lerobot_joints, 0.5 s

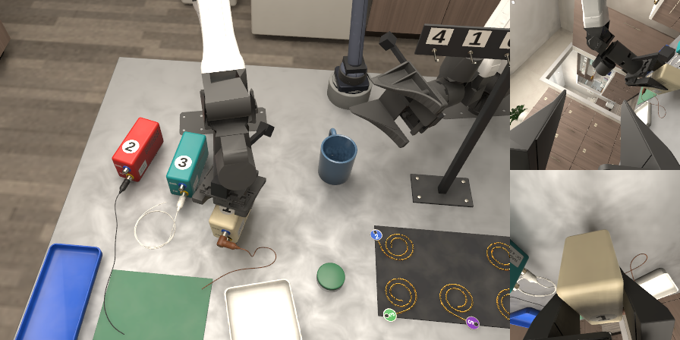R joints 5 -10 126 48 96 29, 310 -276 62, 27 -8 -96, 41 91 4, 50. L joints 56 -6 162 -80 85 103, 222 -45 236, 46 -85 24, -6 -30 -95, 75. Camera 785 -270 850, -57 3 -82, 7 100 -1
{"right_j1.pos": 4.6, "right_j2.pos": -9.5, "right_j3.pos": 126.1, "right_j4.pos": 47.8, "right_j5.pos": 95.9, "right_j6.pos": 28.6, "right_grip.pos": 66, "left_j1.pos": 55.9, "left_j2.pos": -6.1, "left_j3.pos": 162.1, "left_j4.pos": -80.2, "left_j5.pos": 84.6, "left_j6.pos": 103.0, "left_grip.pos": 100}

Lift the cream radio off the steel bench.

{"right_j1.pos": 3.4, "right_j2.pos": -19.7, "right_j3.pos": 122.9, "right_j4.pos": 55.8, "right_j5.pos": 78.7, "right_j6.pos": 29.2, "right_grip.pos": 60, "left_j1.pos": 55.9, "left_j2.pos": -6.1, "left_j3.pos": 162.1, "left_j4.pos": -80.2, "left_j5.pos": 84.6, "left_j6.pos": 103.0, "left_grip.pos": 100}
